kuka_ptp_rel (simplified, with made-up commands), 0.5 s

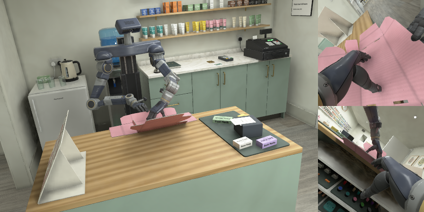R joints 65 25 -125 107 -56 -51 79, 465 -1 841, 67 17 -72, 70 17 69, 96, tips 15 -11 123, 21 105 125, 4 103 125, -12 101 122, -28 102 104. L joints 2 74 -43 25 77 -77 -70, 658 27 876, 2 -2 -100, -17 99 -3, 96, tips 16 9 123, 21 -104 125, 2 -105 126, -13 -105 122, -28 -103 103. Torso joints 528. Base. Camera 2133 -307 1555, -91 22 -35, 27 96 -8

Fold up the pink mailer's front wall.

R: PTP_REL {A1 -23.76, A2 0.22, A3 36.89, A4 5.45, A5 36.34, A6 -8.73, A7 -33.09}
R: GRIP(75.0)
R: SET_thumb({thumb_x 0.6, thumb_y 22.0, thumb_z 3.0})
R: SET_index({index_x 0.0, index_y -11.9, index_z 2.7})
R: SET_middle({middle_x -0.1, middle_y -6.5, middle_z 1.1})
R: SET_ring({ring_x -0.5, ring_y -5.8, ring_z 0.0})
R: SET_little({little_x 0.9, little_y -5.1, little_z 2.7})
L: PTP_REL {A1 -0.08, A2 0.09, A3 0.03, A4 -0.24, A5 0.03, A6 0.00, A7 -0.11}
L: GRIP(84.5)
L: SET_thumb({thumb_x -0.1, thumb_y -0.4, thumb_z 0.9})
L: SET_middle({middle_x 0.6, middle_y -0.5, middle_z -1.0})
